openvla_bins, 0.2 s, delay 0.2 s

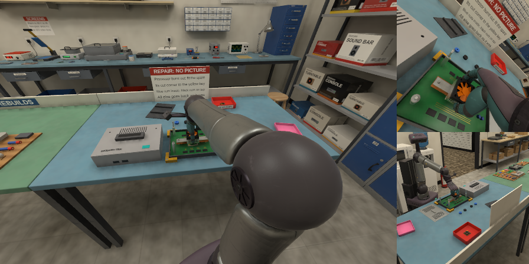R -28 19 684, 3 80 60, -11 -59 80, 50, tips 15 14 124, 24 80 125, 6 80 125, -10 43 55, -22 42 51. Base. Head -24 37. Camera 1341, 0 -80 -60

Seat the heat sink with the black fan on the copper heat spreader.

128 128 128 128 128 128 94 127 118 130 128 133 129 129 134 130 128 128 128 128 128 128 128 128 128 128 128
